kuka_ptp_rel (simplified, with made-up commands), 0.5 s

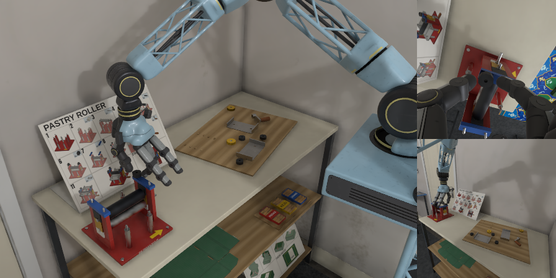R joints 0 53 48 93 -46 56 -127, 676 378 1023, 0 -1 -100, -98 -19 0, 32, tips 0 -29 176, 30 124 157, 0 27 178, -30 122 159. Torso joints 614. Camera -66 1014 1707, 51 -68 -52, -80 -60 -1

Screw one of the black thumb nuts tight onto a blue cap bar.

PTP_REL {A1 2.47, A2 2.83, A3 4.75, A4 0.10, A5 -4.96, A6 2.46, A7 -22.14}
GRIP(22.2)
SET_thumb({thumb_x 0.0, thumb_y 5.4, thumb_z 0.0})
SET_middle({middle_x 0.0, middle_y -5.7, middle_z 0.1})
SET_ring({ring_x 0.0, ring_y -1.1, ring_z 1.0})
